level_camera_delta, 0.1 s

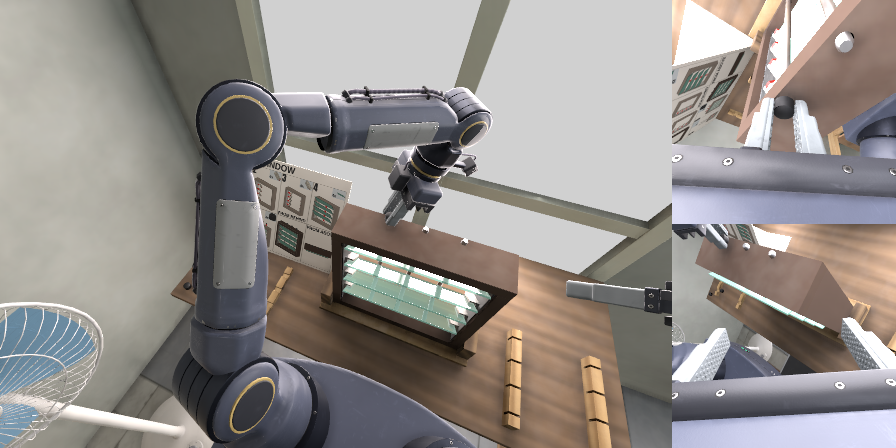R 357 373 178, -50 69 53, 86 48 19, 110. L 111 458 389, -33 94 -4, 11 0 -99, 19. Base. Camera 819, 0 78 62, 100 0 0

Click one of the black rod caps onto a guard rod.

R500500500 L499508500500500500481 B500500500
